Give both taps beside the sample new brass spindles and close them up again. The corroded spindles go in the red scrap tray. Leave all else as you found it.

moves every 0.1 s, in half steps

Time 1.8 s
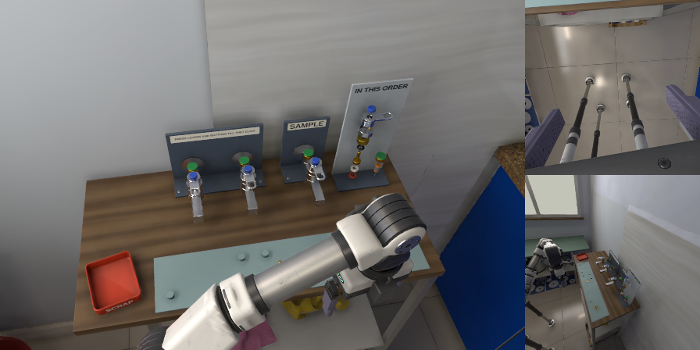C550 R547679332500600500594501534110e472656295

hold
B505500500
B517500500
B533500500
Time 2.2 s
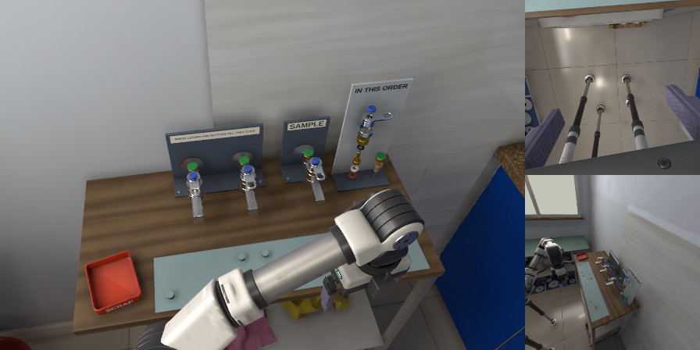C550 R546678335499600500594500534110e471656297

B547500500
B556500500
B558500501
B553500501
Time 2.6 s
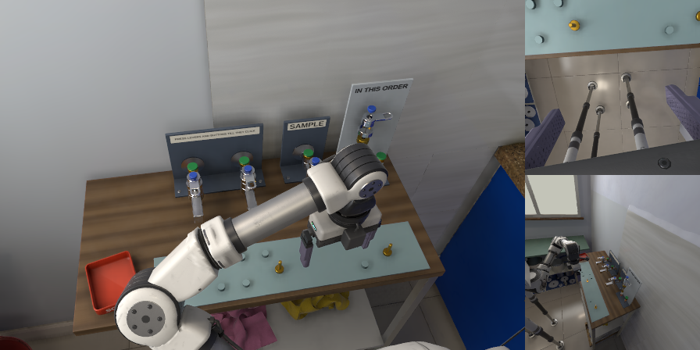C550 R538679357500600500594500534110e463656317

B543500500
B529500500
hold
hold
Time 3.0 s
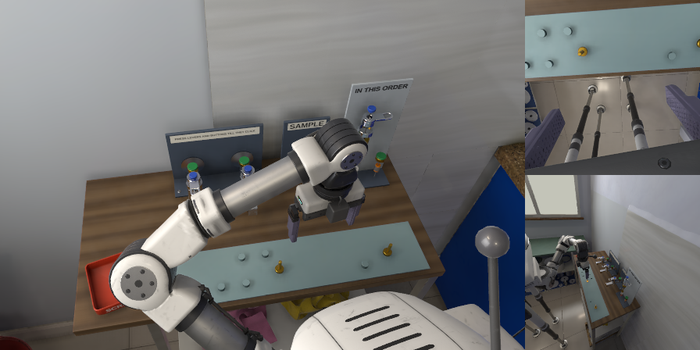C550 R534679368500600499594500534110e459656330

hold
hold
hold
hold
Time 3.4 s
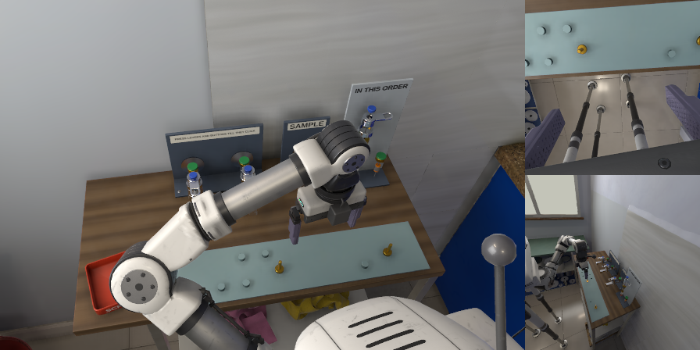C550 R534679366500600500594500534110e459656329

hold
R487500506500502500500
R469500515501506498500
R442498526501508498500
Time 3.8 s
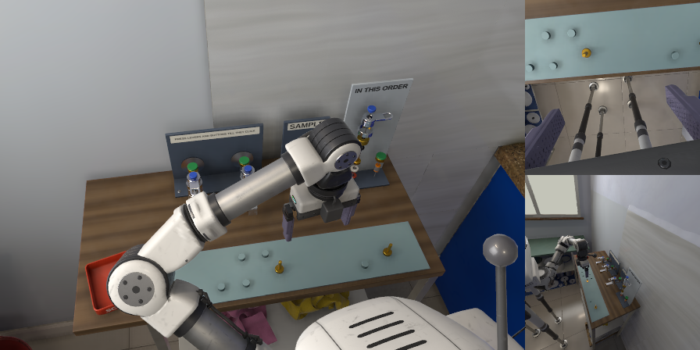C550 R530679368500600500595500532110e457658329

R420496533500508500500
R408498540502506501500e472526471
R404498543502506501500e476506453
R402496544501508503500e484494450
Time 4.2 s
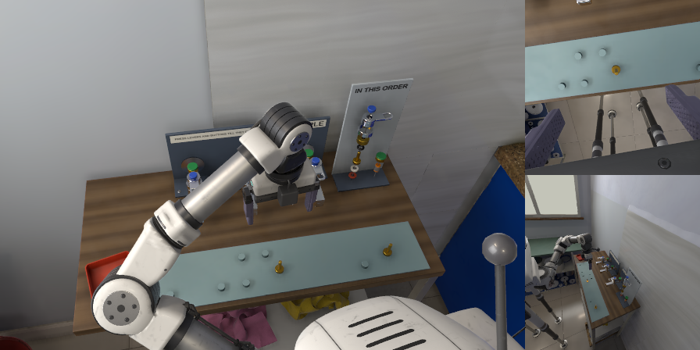C550 R511678377501600500596499527110e452664323

R400496543499508502500e489492458
R402498544500508500500e493494466
R404498543502506501500e495492473
R415498538501506503500e498492480
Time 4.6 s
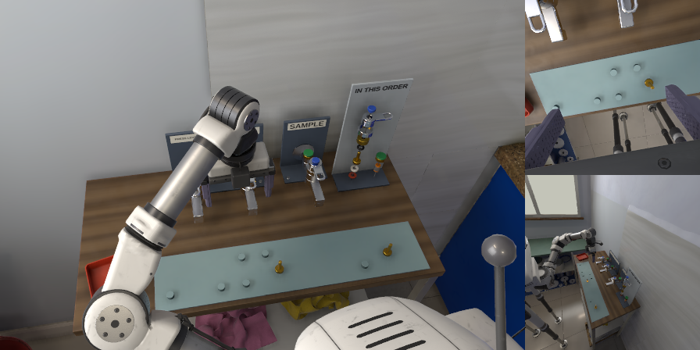C550 R491677386501600500598499522110e450662316

R430498530501508503500e501492492
R450498523499508502500e501496496
R469498515500506500500e501498498
R487500506502504501500
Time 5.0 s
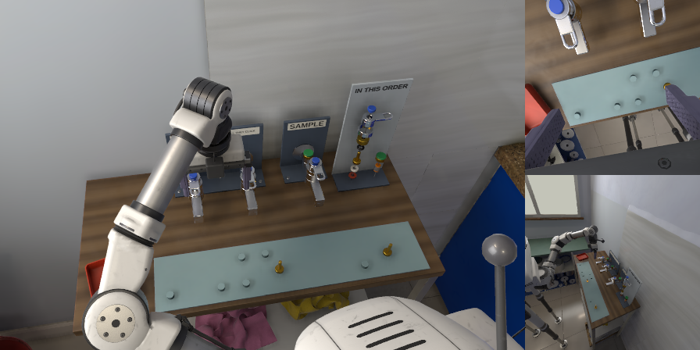C550 R481677390501600500599499517110e450661315

hold
R500500500
hold
R499500502500500500460
R494504511500500500460
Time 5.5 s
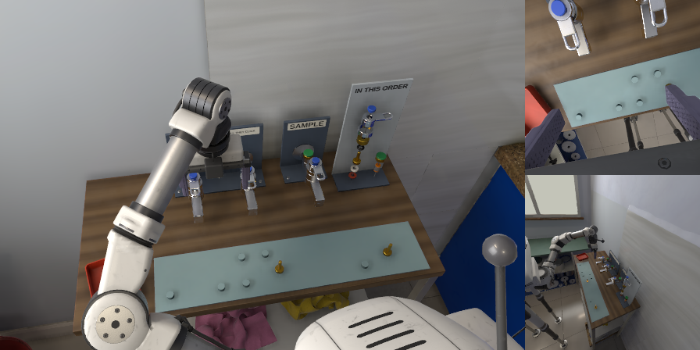C550 R481677390500600501599500517110e450662315

R485508524500500500460
R470514544
R457520563500498500460
R450526576500498500460
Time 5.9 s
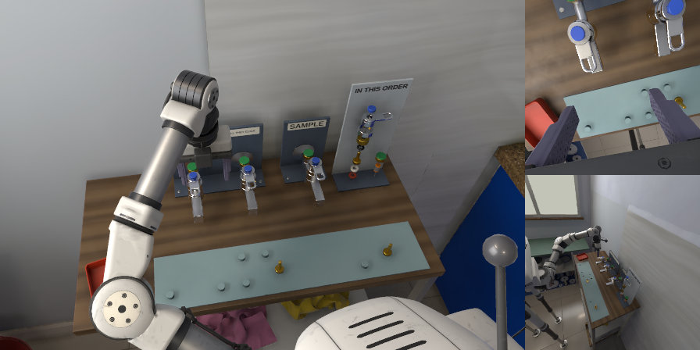C550 R474681401500600500598500517070e451663320

R449528578500498500464
R455530567
R465530551
R479526531
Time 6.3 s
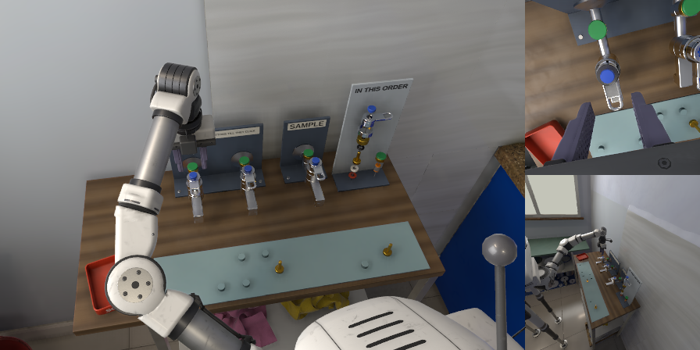C550 R466687413501600500598499518041e453667330

R490522516
R498512506499498502500
hold
hold
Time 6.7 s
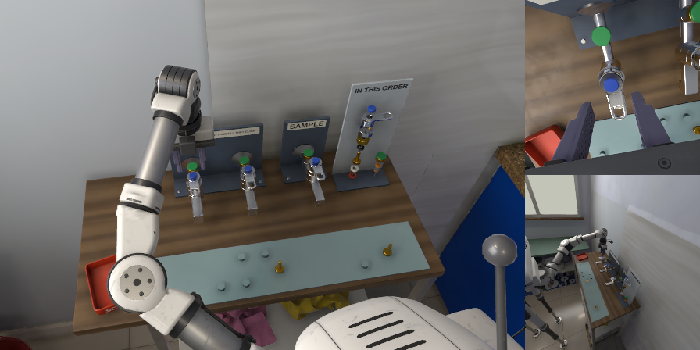C550 R465689414500600499598500519041e454668332

hold
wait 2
R499522504
R500546506
R499554508
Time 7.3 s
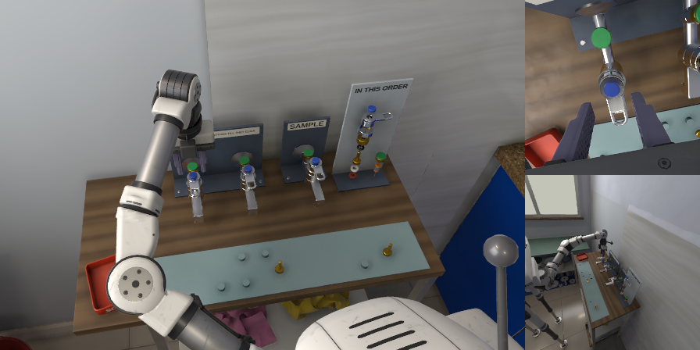C550 R465693415500600499598500519041e453670331

R499546508
R500534506503500499500
R499526502503500499460
R499514502500500500500
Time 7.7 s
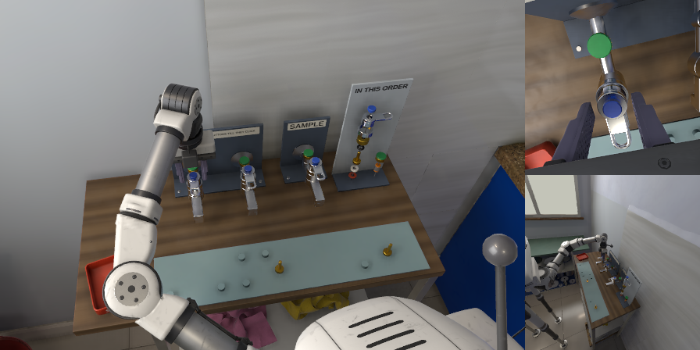C550 R465701416500600500598500519041e451674331

R501508503
hold
hold
hold
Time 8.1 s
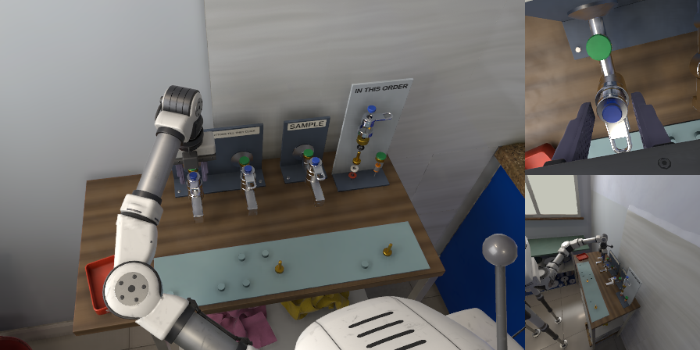C550 R465702416500600500598500519041e451675331

hold
hold
hold
R500490500
